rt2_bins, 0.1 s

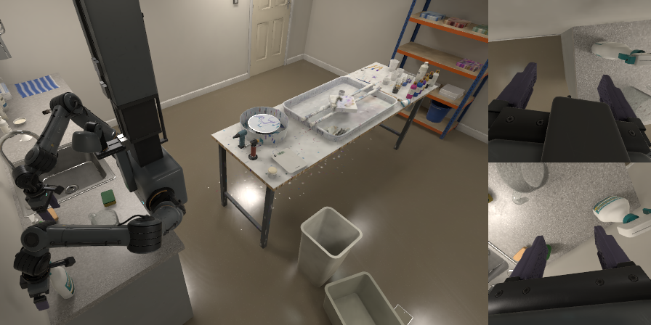R 419 -38 347, -3 5 -100, 44 90 3, 70. L 526 275 333, 21 -16 -96, -27 -96 10, 94. Base. Camera 285 1003 1324, -47 -56 -68, -78 63 2

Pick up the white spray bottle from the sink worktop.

0 132 133 127 130 129 114 65 124 124 127 124 120 119 0 128 128 128
